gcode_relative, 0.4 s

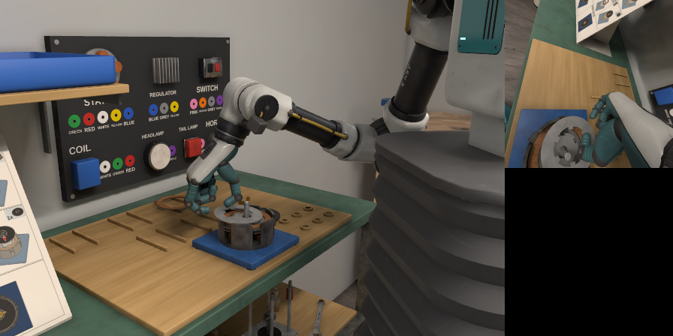R 362 -311 83, -21 -6 -97, 95 20 -22, 15, tips 17 26 107, 17 68 108, 7 44 74, -10 40 66, -21 38 59. Base. Camera 397 515 405, -12 -95 -27, -99 12 1

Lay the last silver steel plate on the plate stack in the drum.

G91 G1 X-4.3 Y-16.7 Z-3.4 A-0.3 B4.4 C0.1 S15.5
